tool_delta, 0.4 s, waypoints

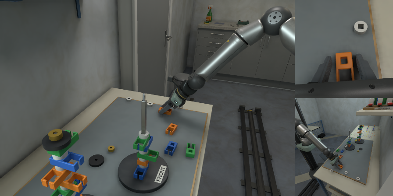R 86 536 908, -61 77 18, 28 0 96, 48. Base. Camera 566, 1 46 89, 100 -2 0

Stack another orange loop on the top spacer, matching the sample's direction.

R500500500500500500460 B500500500
